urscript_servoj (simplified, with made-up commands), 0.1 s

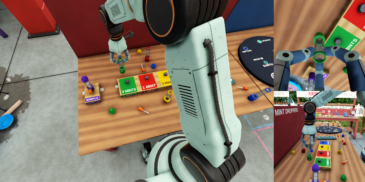R joints -18 31 87 -3 56 -158, 519 169 163, 1 -1 -100, -100 3 -1, 19, tips 0 -17 145, 15 9 145, -15 9 146. Torso joints 292. Base. Head -14 62. Camera 33 194 685, 45 -11 -88, -24 -97 0
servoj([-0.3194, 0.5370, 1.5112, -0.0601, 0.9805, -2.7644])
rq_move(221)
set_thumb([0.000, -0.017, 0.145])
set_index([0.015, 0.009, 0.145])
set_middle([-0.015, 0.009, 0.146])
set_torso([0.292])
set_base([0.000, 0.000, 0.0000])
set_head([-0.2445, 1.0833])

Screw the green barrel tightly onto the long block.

servoj([-0.3465, 0.4617, 1.6307, -0.0586, 0.9431, -2.8452])
rq_move(247)
set_thumb([0.000, 0.005, 0.133])
set_index([-0.012, -0.007, 0.126])
set_middle([0.012, -0.007, 0.126])
set_base([0.000, 0.000, 0.0001])
set_head([-0.2421, 1.0835])
